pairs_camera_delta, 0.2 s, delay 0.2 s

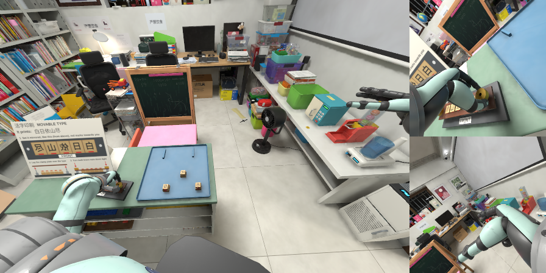R 363 -92 322, -62 -42 67, 78 -44 45, 81, tips 13 -10 103, 18 89 104, 3 90 105. L -387 217 613, 3 71 71, 26 68 -69, 13, tips 12 -22 104, 13 -57 105, 6 -38 53. Base. Camera 641, -3 -71 -70

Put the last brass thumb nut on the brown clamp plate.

R: position x=+0 y=+0 z=+0 | L: position x=+0 y=+5 z=+5 grip=-13 thumb thumb_x=+1 thumb_y=-9 thumb_z=-2 index index_x=+1 index_y=+10 index_z=-3 middle middle_x=+0 middle_y=+0 middle_z=+0 | base forward=+0 left=+0 turn_left=+0.0
